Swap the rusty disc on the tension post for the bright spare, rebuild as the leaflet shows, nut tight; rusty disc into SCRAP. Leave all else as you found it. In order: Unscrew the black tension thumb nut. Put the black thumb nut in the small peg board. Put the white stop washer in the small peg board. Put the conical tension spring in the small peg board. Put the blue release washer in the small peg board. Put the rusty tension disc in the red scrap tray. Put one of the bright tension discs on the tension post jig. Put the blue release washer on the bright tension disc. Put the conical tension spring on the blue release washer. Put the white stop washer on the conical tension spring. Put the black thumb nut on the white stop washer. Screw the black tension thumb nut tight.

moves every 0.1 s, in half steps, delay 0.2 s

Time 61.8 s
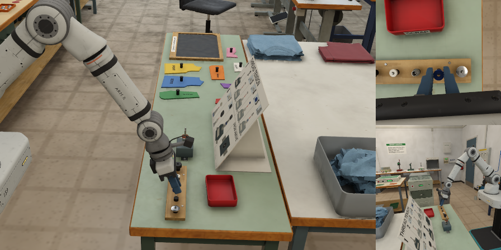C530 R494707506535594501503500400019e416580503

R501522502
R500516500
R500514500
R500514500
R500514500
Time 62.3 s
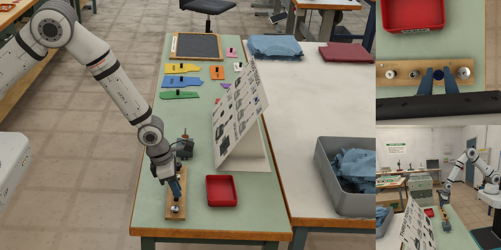C530 R494711506535594501503500400019e419583503

R500510500500500500514
hold
hold
hold
hold
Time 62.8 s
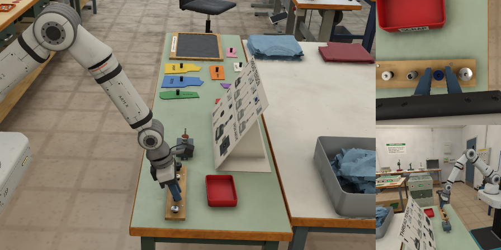C530 R494714506535594501503500400033e420584503

hold
R498478501
R500458507500500500503
R504446540501494497500
R508450577500486496500
R510458604501482494500
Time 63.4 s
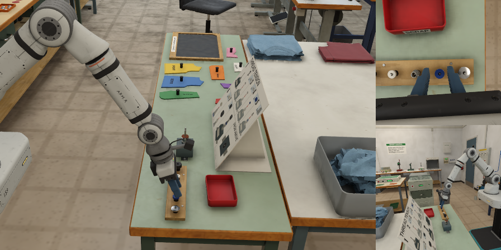C530 R494707509535594502505500400036e416580505

R510462611501480494500
R508466612501480494500
R509466614501480494500
R509466614502482496500
R511466613502482496500
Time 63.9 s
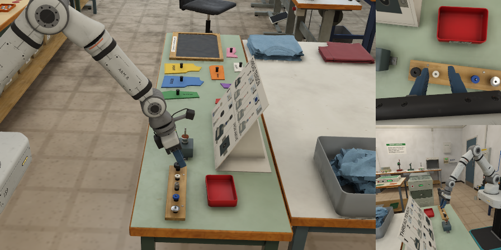C530 R497697539539592509523500403036e412577516

R509468614502482496500
R509470614501482494500
R508476612501480494500
R510486607503480493500
R507508583502484496500
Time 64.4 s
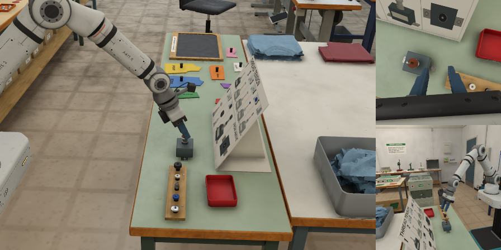C530 R499690564540590515536500407036e410579528

R504528552502490496500
R500546523
R501550509
R499550503
R500542500
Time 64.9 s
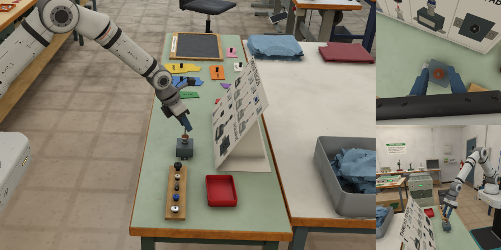C530 R500697577541589520544500410036e413585534

R499526498
hold
hold
hold
R500500500500500500484
hold
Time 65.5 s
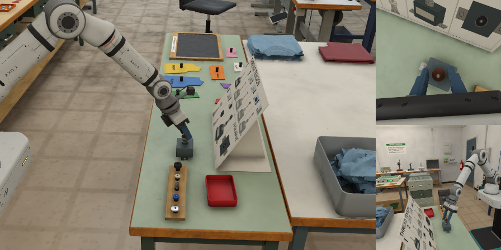C530 R500703577541589520544500410036e415588535

hold
hold
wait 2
R498498501
R500488500
R500478500
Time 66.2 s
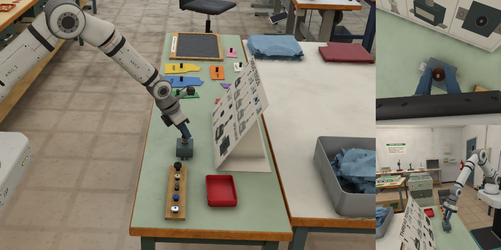C530 R500703577541589520544500410023e415588535

R500472500
R500472500
R500472500
R500474500
R500474500
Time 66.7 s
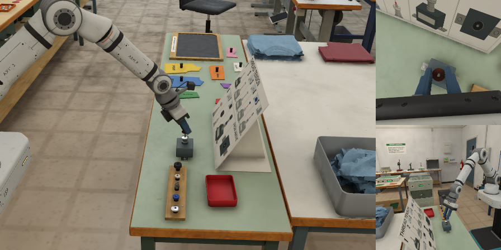C530 R500696577541589520544500410023e413585534

R500472500
R501464494
R507460484498502501500
R524468455500510500500
R539486422500516500500
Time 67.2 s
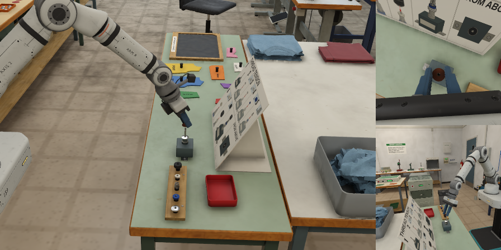C530 R501689575541589520543500410023e410581532

R549506401500518500500
R552516397500516500500
R552520397500516500500
R551522396500518500500
R549522397500518500500
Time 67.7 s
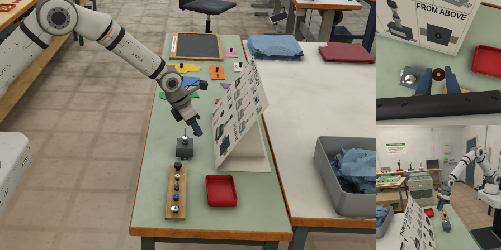C530 R512689553543589514531500405023e416583523

R550522398500518500500
R550522398499518498500
R548524400499518498500
R541530411499516498500
R533538428500514500500
